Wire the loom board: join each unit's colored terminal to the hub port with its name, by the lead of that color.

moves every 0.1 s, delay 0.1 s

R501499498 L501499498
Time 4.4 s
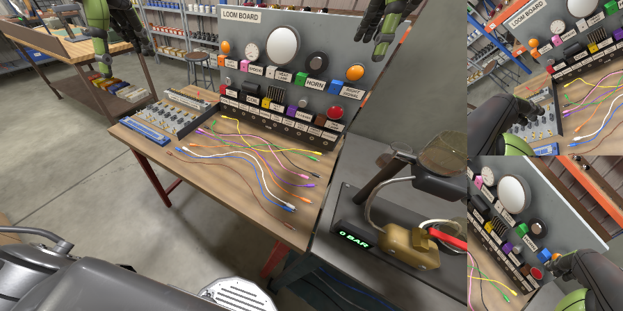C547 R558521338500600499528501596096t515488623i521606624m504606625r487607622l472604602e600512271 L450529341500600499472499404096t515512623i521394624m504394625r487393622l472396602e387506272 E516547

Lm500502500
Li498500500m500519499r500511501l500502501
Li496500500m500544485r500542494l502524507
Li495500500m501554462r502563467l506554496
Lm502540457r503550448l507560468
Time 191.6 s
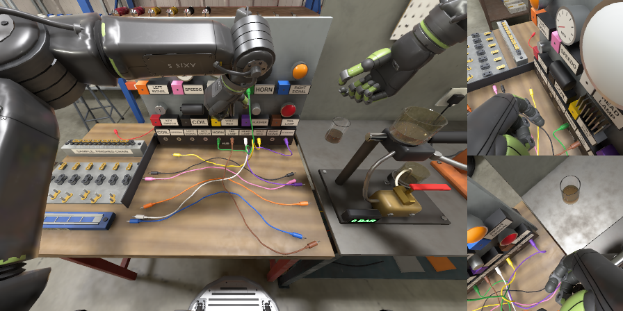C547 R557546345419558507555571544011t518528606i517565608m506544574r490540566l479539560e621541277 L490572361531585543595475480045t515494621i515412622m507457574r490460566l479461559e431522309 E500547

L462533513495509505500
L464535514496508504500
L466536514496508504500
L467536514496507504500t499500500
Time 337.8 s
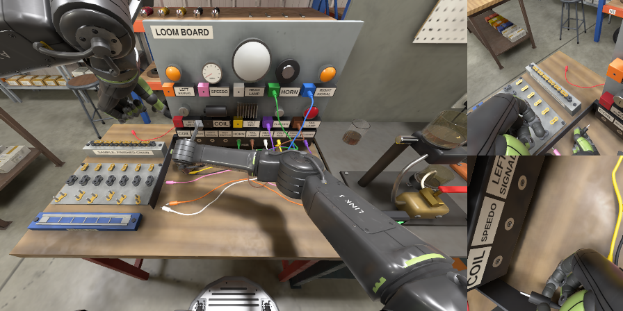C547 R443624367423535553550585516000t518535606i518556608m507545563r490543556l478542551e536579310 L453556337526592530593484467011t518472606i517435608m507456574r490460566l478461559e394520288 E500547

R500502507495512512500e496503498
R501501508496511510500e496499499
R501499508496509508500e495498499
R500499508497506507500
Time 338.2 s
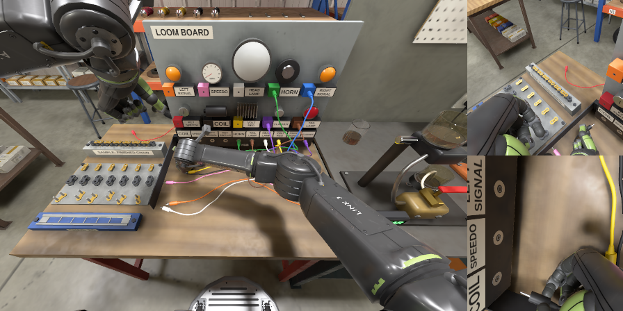C547 R443625371428528563537593502000t518535606i518556608m507545563r490543556l478542551e535580309 L453556337526592530593484467011t518472606i517435608m507456574r490460566l478461559e394520288 E500547

R501500510499503504500
R502500512
R502499508
R501498502500500500500
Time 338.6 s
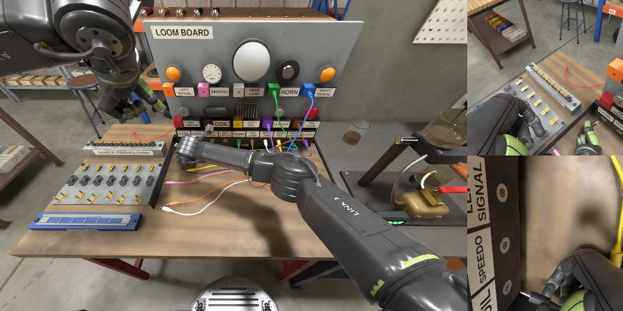C547 R443625376428526565534594500000t518535606i518556608m507545563r490543556l478542551e533580308 L453557337526592530593484467011t518472606i517435608m507456574r490460566l478461559e394520288 E500547

hold
hold
hold
hold
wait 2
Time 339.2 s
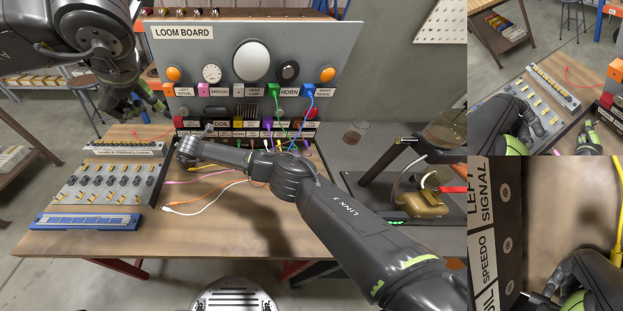C547 R443625376429526565534594500000t518535606i518556608m507545563r490543556l478542551e533579308 L453556337526592530593484467011t518472606i517435608m507456574r490460566l478461559e394520288 E500547

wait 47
R502498501
R504497503
R504496503
R505496503
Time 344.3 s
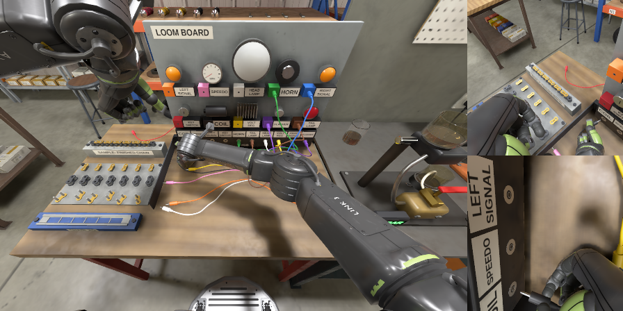C547 R444624377429526565534594500000t518535606i518556608m507545563r490543556l478542551e533579309 L453556337526592530593484467011t518472606i517435608m507456574r490460566l478461559e394520288 E500547

R504497503
R502498503
R501498503
R502498502
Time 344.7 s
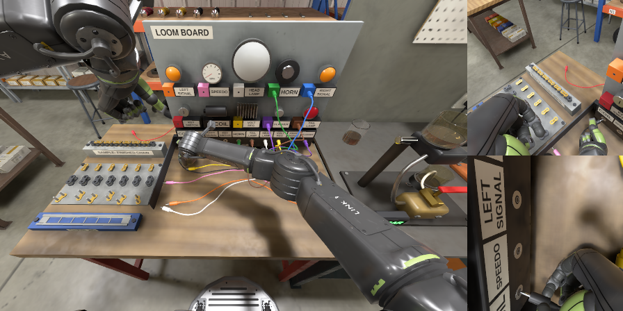C547 R445624379429526565534594500000t518535606i518556608m507545563r490543556l478542551e533578309 L453556337526592530593484467011t518472606i517435608m507456574r490460566l478461559e394520288 E500547

R503497501
R505497499
R506496499
R506496500t502516491m500500499
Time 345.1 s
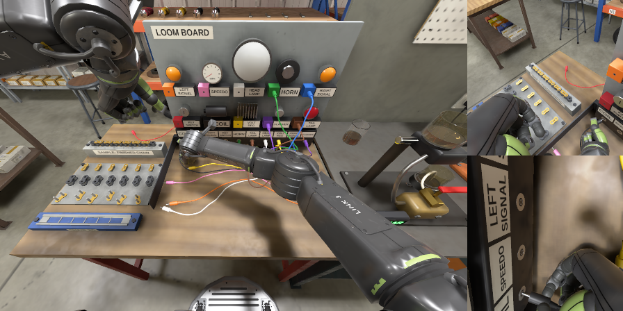C547 R446623379428526565534594500000t518535606i518556609m507545563r490543556l478542551e534578309 L453556337526592530593484467011t518472606i517435608m507456574r490460566l478461559e394520288 E500547

R505496500
R505496500
R504496501
R503497502
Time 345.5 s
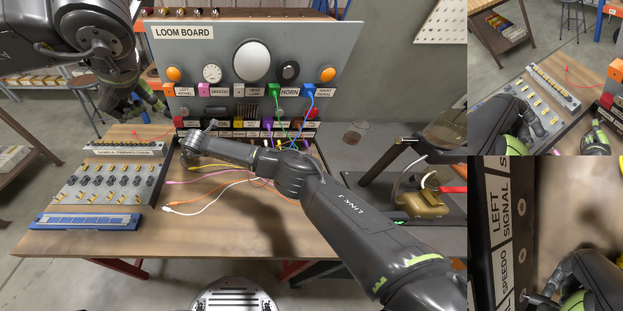C547 R447623379428526565534594500000t517536607i518557609m507545562r490543556l478542551e535578310 L453556337526592530593484467011t518472606i517435608m507456574r490460566l478461559e395520288 E500547

hold
hold
Ri504483489
hold
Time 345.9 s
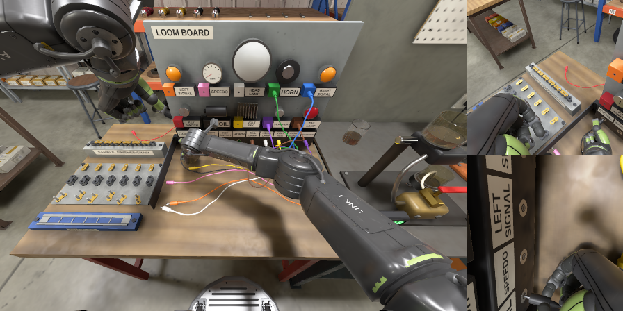C547 R447623380428526565534594500000t517536607i518557609m507545562r490543556l478542551e535578310 L453556337526592530593484467011t518472606i517435608m507456574r490460566l478461559e395520288 E500547

hold
hold
hold
hold
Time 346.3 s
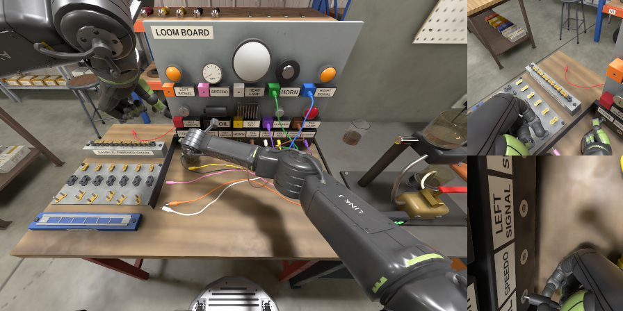C547 R447623380428526565534594500000t517536607i518557609m507545562r490543556l478542551e535578310 L453556337526592530593484467011t518472606i517435608m507456574r490460566l478461559e395520288 E500547

R503497503t502519489i504481487
R503497507t503519488
R503497510i504481486
R503497511
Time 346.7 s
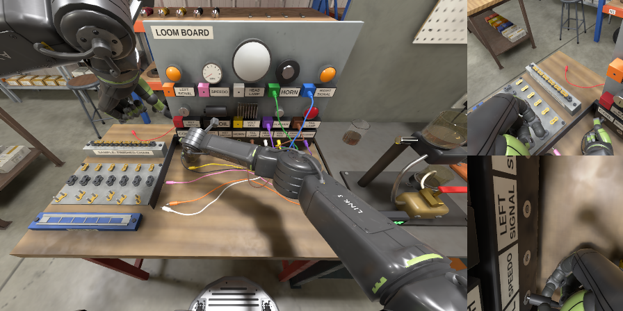C547 R447623381428526564534594499000t516536606i518557609m507545562r490543556l478542551e534578310 L453556337526592530593484467011t518472606i517435608m507456574r490460566l478461559e395520289 E500547

R504497511
R503497509
R503497510
R503497511
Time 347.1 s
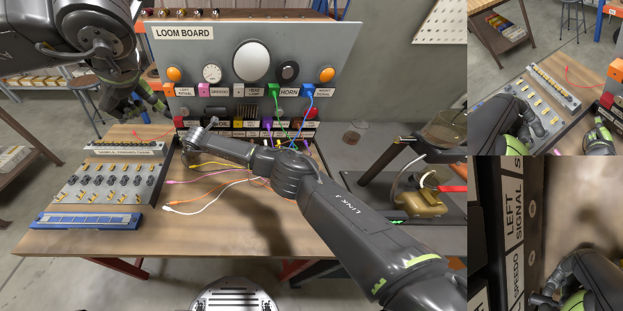C547 R447623384428526564534594499000t516536606i518557609m507545562r490543556l478542551e532578310 L453556337526592530593484467011t518472606i517435608m507456574r490460566l478461559e394520290 E500547

R504498511
R504498511
hold
R504498511
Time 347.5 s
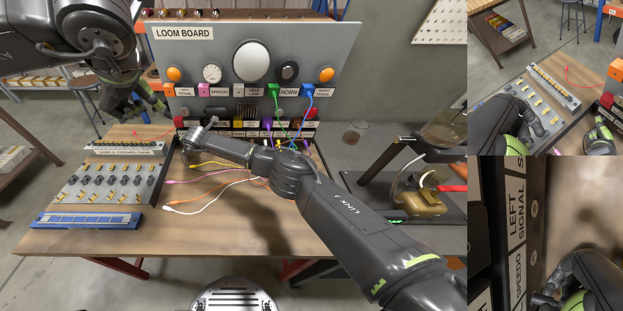C547 R447623384428526564534594499000t515536605i518557609m507545562r490543556l478542551e532577310 L453556337526592530593484467011t518472606i517435608m507456574r490460566l478461559e394520290 E500547

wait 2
R504498506t505518490i504480487m500500501
R504498501t504512494i503487491m500499503r500499502l500500501
R503498501t503501499i500499496m500499506r500499504l500499503
R503498501t502493501i499507499m500498508r500498508l501498505
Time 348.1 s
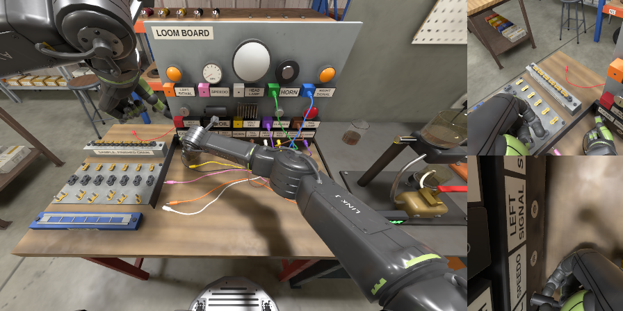C547 R447623383428526565534594500000t515536606i518557609m507544564r490542557l478542552e533577310 L453557337526592530593484467011t518472606i517435608m507456574r490460566l478461559e395520289 E500547

Rt502492502i499508500l500498504
Rt501493502i499507501m500500503r500499505l500499503
Rt501498500i500503500m499501504l500500502
Rr500500502
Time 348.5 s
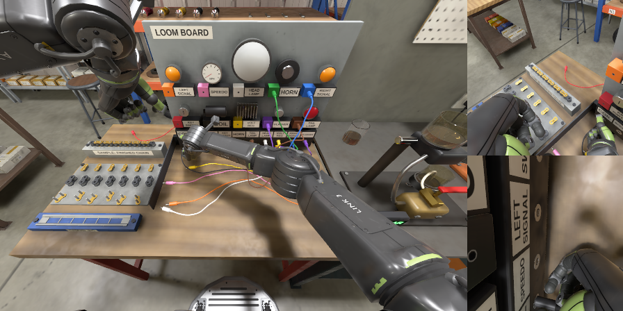C547 R447622383429526565534594500011t517528607i517565608m507543571r490540565l478539557e533577309 L453557337526592530593484467011t518472606i517435608m507456574r490460566l478461559e394520288 E500547

Ri500499500l501500502
Ri500499500
R500499498r499500501
R500499497
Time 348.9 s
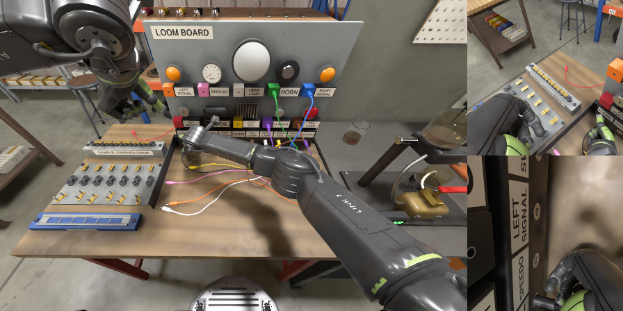C547 R447622383428526565534594500011t518529606i518565608m506544574r490540566l479539559e533577309 L453556337526592530593484467011t518472606i517435608m507456574r490460566l478461559e394520288 E500547

hold
Rr500500501
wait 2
R503497491t498489501i498512500 L499497501500501498500
R505494483t497484508i497521512 L497496503500502495500e492501492
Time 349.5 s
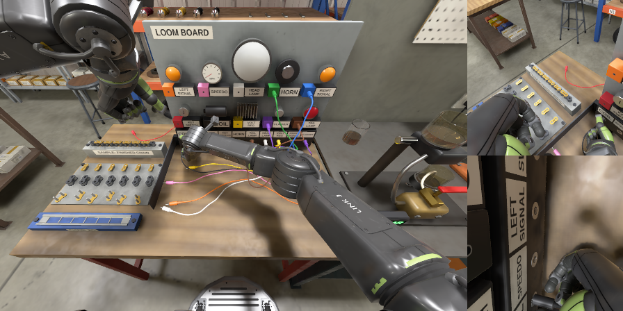C547 R447622383428526565534594500011t518528606i518566608m506544574r490540567l479539559e535578310 L453556337526592530593484467011t518472606i517435608m507456574r490460566l478461559e394520288 E500547

R508488475t497480514i498520514r500500499 L496495503499503492500e488499486
R510482471t497487512 L496495503499504489500
R510478472502497498500t498494506 L495494504499505486500
R508477477504493494500l500499501 L493494506499505484500
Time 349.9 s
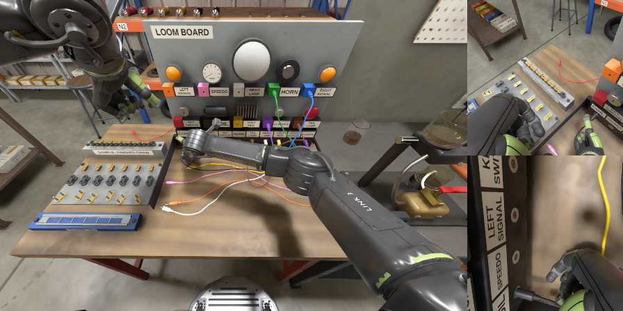C547 R451617372428526565535594500044t514507620i515588622m506544575r490540566l479540559e545576312 L451555339540587527588471463011t518472606i517435608m507456574r490460566l478461559e387523282 E500547

R506481483506490491500t499500500 L492494507499506483500
R505484488508488490500t501498500 L492494507499506482500
R505486490508487489500 L493493507498506482500
R505485492508487489500 L493493506498506482500
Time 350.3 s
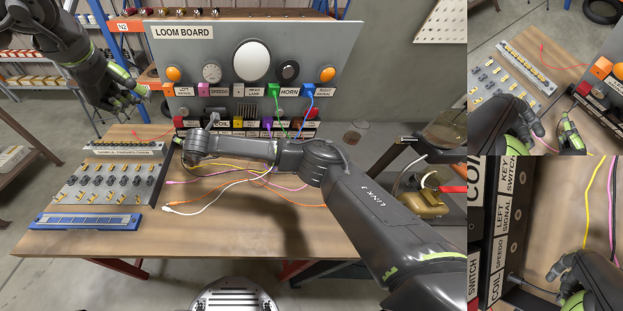C547 R453610365423530556546588516045t514506621i515588622m506544575r490540566l479539560e550570314 L448552342564574521574448457011t518472606i517435608m507456574r490460566l478461559e380531276 E500547

R505485492508487489500 L494494506499506483500
R505486493508487489500 L494495506499506484500
R505487493508487489500 L495495505499505486500
R504487494509486489500 L496495504499504489500
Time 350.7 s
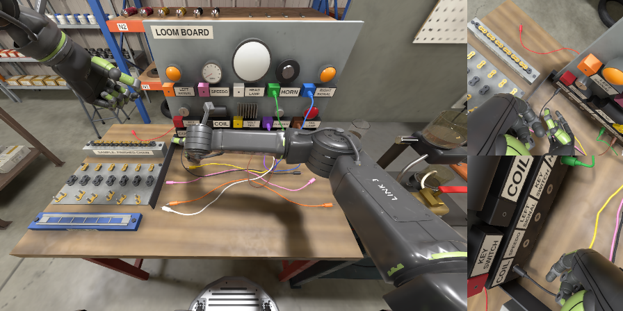C547 R455605362419538544555576535045t515506621i515588622m506544575r490540566l479539560e553564316 L446549345582556512555431453011t518472606i517435608m507456574r490460566l478461559e376537272 E500547

R504487495508487489500 L497496503499503492500
R504488496508487488500 L498497502500502495500
R503489496508487488500 L500497500
R503490496508487489500 L501498499500500499500
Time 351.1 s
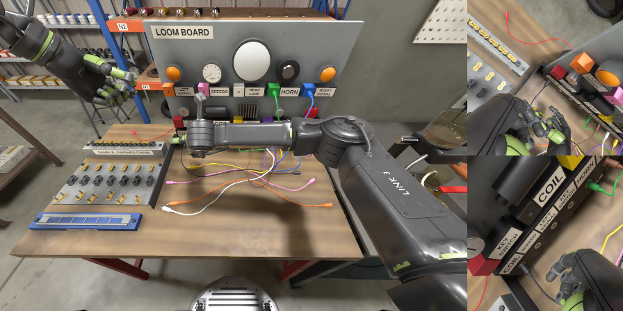C547 R456600359418548533557560555045t515506621i515588622m506544575r490540566l479539560e554556316 L444548346588547509545425451011t518472606i517435608m507456574r490460566l478461559e375538271 E500547

R504491497508487489500
R504492498508487489500
R503492499508487489500
R503493500508487489500
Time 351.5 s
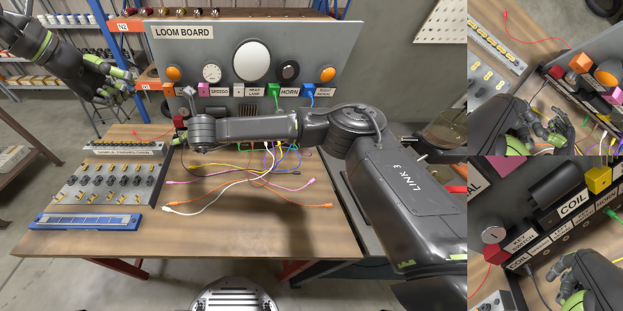C547 R457597358422558523553544573045t515506621i515588622m506544575r490540566l479539560e556550316 L445548346588547509545425451011t518472606i517435608m507456574r490460566l478461559e375539271 E500547

R503495501509487489500
R503496501509487489500
R503497501508487489500
R502498501508487489500
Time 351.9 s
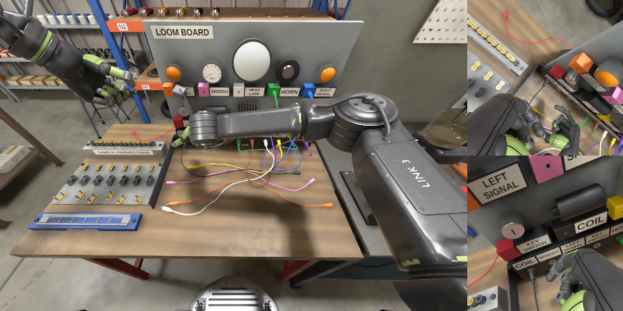C547 R458596359428568516543525587045t515505621i515588622m506544575r490540566l479539560e556546316 L444548346588547509545425452011t518472606i517435608m507456574r490460566l478461559e375539271 E500547

R503500502508487489500
R502501502508487489500
R503503502508487489500
R502504502509487488500
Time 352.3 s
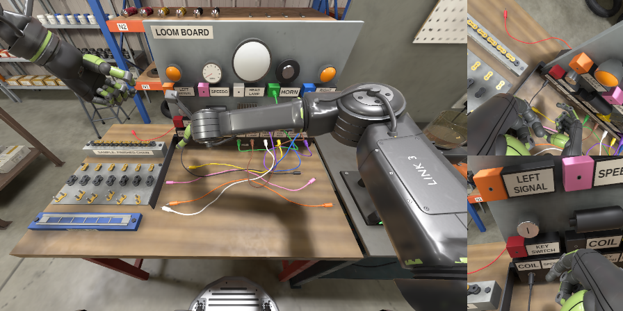C547 R459597360438578511528509596045t515505621i515588622m506544575r490540566l479539560e556542315 L444548346588547509545425452011t518472606i517435608m507456574r490460566l478461559e375539271 E500547

R502504503509487489500
R502505502508487489500
R503508502508487489500
R502508502508487489500
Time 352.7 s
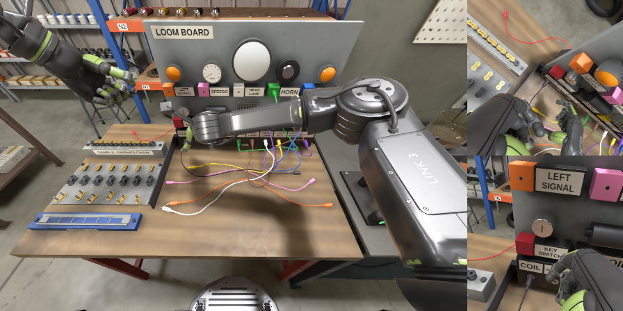C547 R460600361450586510508493599045t515505621i515588622m506544575r490540566l479539560e555540315 L444548346588547509545425452011t518472606i517435608m507456574r490460566l478461559e375539271 E500547

R501509502508487489500
R502512501508488489500
R503524501505491493500
R504534502503495496500
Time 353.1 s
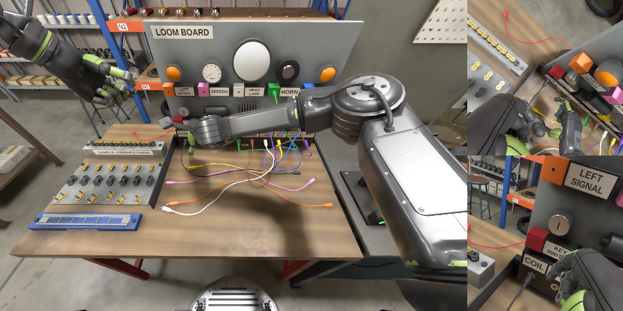C547 R461606363462592512488482598045t515505621i515588622m506544575r490540566l479539560e553541315 L444548346588547509545425451011t518472606i517435608m507456574r490460566l478461559e375539271 E500547

R504537501
R503533500e493523502
R502525498e494518501
R501517498e497512500
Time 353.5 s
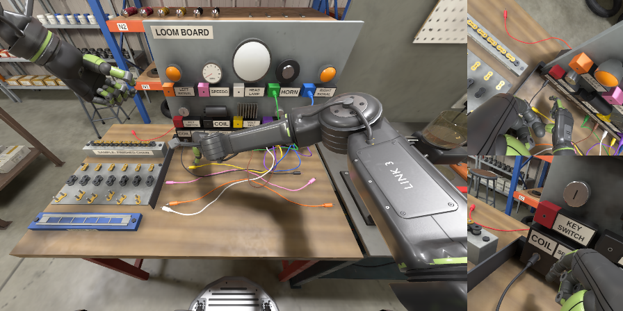C547 R462622364464593512484481597045t515505621i515588622m506544575r490540566l479539560e552551316 L445548346588547509545425452011t518472606i517435608m507456574r490460566l478461559e375539271 E500547

R501509498
R501501499
hold
hold
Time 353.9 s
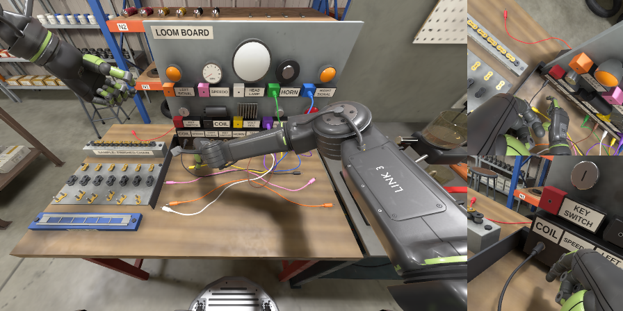C547 R462625363464592513485481597045t515505621i515588622m506544575r490540566l479539560e551553316 L445548346588547509545425451011t518472606i517435608m507456574r490460566l478461559e375539271 E500547

hold
hold
R501498500
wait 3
R496501506499502501500
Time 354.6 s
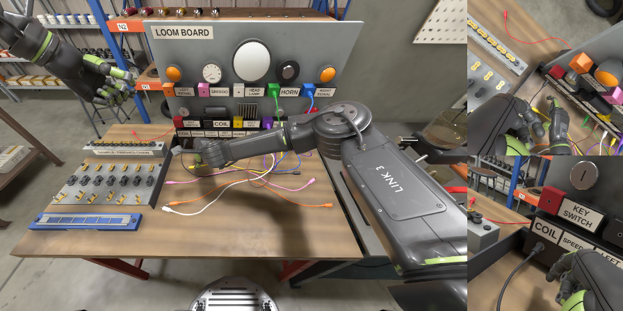C547 R462625364464592513485481597045t515505621i515588622m506544575r490540566l479539560e551552316 L445548346588547509545425452011t518472606i517435608m507456574r490460566l478461559e375539271 E500547

R491503511499503501500e486511499
R492505508e490516499
R498505502500501500500e499515499
R502505499
